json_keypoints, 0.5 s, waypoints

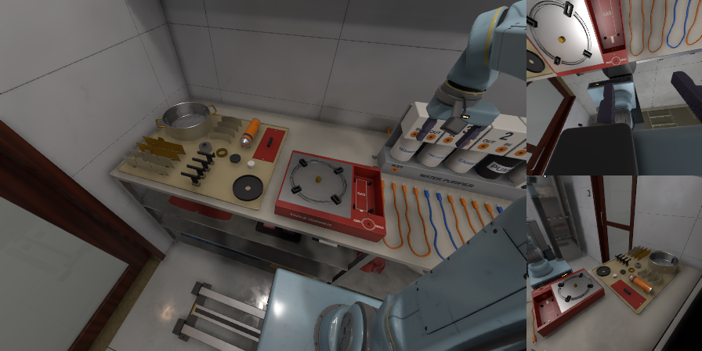R 468 -47 358, 0 0 -100, 0 -100 0, 72. Base. Head 17 51. Camera 13 206 648, 61 19 -77, 30 -96 0
{"arm": {"points": [468.2, -47.3, 477.6, 468.2, -1.1, 357.7, 468.2, -93.1, 357.5]}, "base": [0.0, 0.0, 0.000], "head": [0.300, 0.882]}

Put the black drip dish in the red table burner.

{"arm": {"points": [468.2, -46.2, 477.7, 468.2, 0.0, 357.7, 468.2, -92.0, 357.6]}, "base": [0.8, 78.4, 0.000]}
